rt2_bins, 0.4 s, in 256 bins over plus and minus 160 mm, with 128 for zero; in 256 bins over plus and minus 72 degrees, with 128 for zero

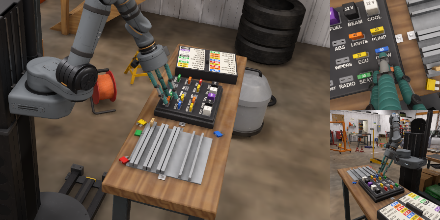R 492 106 71, 48 -7 -88, 29 -93 23, 34. Base. Camera 499 -1274 927, -1 83 -55, 99 8 11

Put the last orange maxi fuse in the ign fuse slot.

0 129 128 121 128 128 128 204 128 128 128
